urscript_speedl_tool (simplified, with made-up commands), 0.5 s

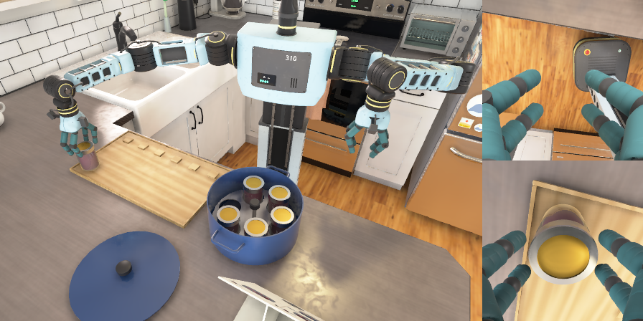R -548 651 866, 0 100 0, 27 0 96, 63, tips 18 -40 131, 19 40 131, -19 40 131, -19 -40 131. L 353 534 708, 0 100 0, -94 0 35, 38, tips 18 27 131, 19 -27 131, -19 -27 131, -19 27 131. Base. Camera 754, 0 64 77, 100 -1 0

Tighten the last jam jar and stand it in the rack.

right: speedl(in_tool([0.001, 0.000, -0.001, 0.01, 0.00, -2.09]), a=5)
right: rq_move(114)
right: set_thumb([0.000, 0.006, 0.000])
right: set_index([0.000, -0.005, 0.000])
right: set_middle([0.000, -0.005, 0.000])
right: set_ring([0.000, 0.005, 0.000])
left: speedl(in_tool([0.000, 0.000, 0.000, 0.00, 0.00, 0.00]), a=5)
left: rq_move(169)
left: set_thumb([0.000, 0.000, 0.000])
left: set_index([0.000, 0.000, 0.000])
left: set_middle([0.000, 0.000, 0.000])
left: set_ring([0.000, 0.000, 0.000])
set_base([0.000, 0.000, 0.000])
